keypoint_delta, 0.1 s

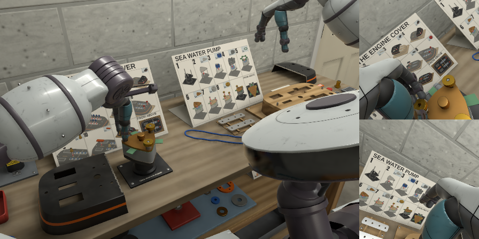R 319 287 1009, 0 100 0, -39 0 92, 119, tips 21 -12 152, 30 128 154, 6 128 154. L -177 471 736, -1 100 4, 28 4 -96, 20, tips 21 -36 153, 34 -77 154, 9 -76 154. Camera 632, -1 51 86, 100 2 0

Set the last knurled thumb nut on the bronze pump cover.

R500500500t500500500i500499501m500500500 L499501502497499514505500485t502485496i499507498m500506497
